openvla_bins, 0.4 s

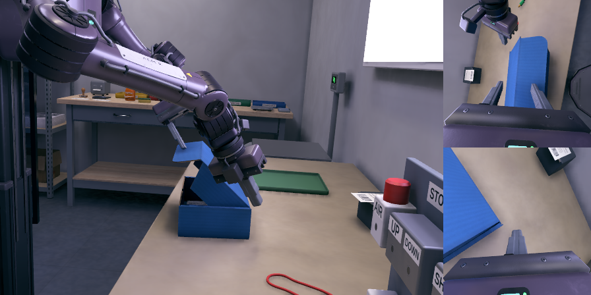R 76 114 962, 44 82 36, 84 -24 -49, 0. L -69 -25 1108, 48 86 -18, -86 50 7, 60. Base. Camera 408, 6 -98 -20

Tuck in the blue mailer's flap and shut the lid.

144 132 177 96 89 145 0 128 128 128 128 128 128 139 128 128 128
